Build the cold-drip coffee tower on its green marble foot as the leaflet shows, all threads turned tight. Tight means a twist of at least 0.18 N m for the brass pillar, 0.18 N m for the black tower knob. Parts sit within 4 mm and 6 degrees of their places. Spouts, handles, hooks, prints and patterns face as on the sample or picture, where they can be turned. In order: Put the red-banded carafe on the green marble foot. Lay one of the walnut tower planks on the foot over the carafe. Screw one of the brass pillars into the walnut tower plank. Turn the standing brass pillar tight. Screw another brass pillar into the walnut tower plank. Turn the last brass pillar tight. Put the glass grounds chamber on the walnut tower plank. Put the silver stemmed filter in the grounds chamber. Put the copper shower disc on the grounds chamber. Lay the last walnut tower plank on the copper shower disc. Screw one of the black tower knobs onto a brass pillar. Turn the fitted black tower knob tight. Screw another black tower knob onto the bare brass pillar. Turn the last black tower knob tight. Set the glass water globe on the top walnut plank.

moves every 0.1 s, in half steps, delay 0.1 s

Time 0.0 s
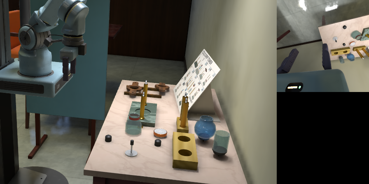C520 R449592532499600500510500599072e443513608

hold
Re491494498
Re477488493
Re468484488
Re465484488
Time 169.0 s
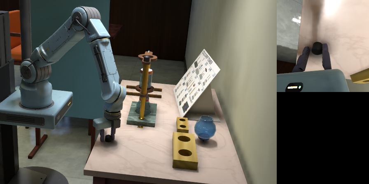C520 R483675573500600500585500552031e450558609

R500500500
R500498500500500500484
hold
R500500500
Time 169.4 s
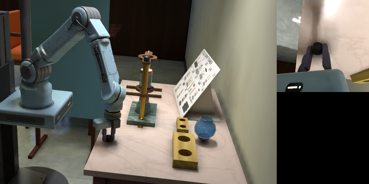C520 R483675573500600500585500552026e450558609

hold
hold
hold
R500488500
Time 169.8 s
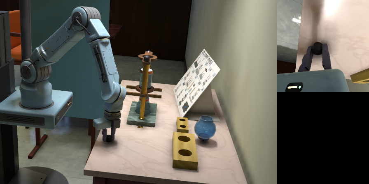C520 R483675573499600500585500552025e450558609

R499472502
R498450509500494500500
R500432518500484500500
R501418530500468500500
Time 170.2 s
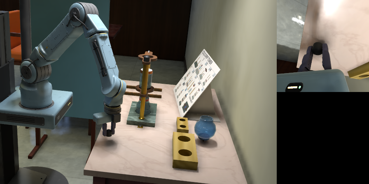C520 R483667574500600500584500555025e447554612

R500412540500452500500
R500414545500436500500
R500418548500424500500
R502422549500420503500
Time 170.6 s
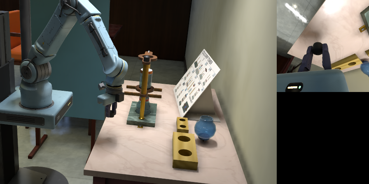C520 R483648583500600500556500583025e437544620

R505424552502418501500
R508428552500418500500
R509428553500418500500
R511430557500418500500
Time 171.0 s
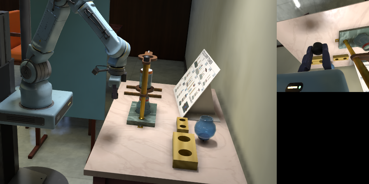C520 R485630596500600500489500599025e423535627

R511432557500420500500
R512432559500418500500
R515436561500418500500
R520436562502418501500
